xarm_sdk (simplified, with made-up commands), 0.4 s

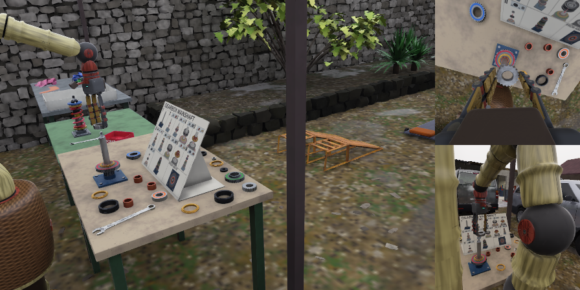R 476 30 276, 0 -1 -100, 39 -92 0, 56. Base. Camera 319 -1499 670, 38 86 -35, 90 -43 -7
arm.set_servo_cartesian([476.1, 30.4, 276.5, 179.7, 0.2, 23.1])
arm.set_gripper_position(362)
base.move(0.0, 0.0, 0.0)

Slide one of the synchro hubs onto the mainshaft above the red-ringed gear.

arm.set_servo_cartesian([475.6, 43.4, 266.7, 179.9, 0.3, 23.1])
arm.set_gripper_position(301)
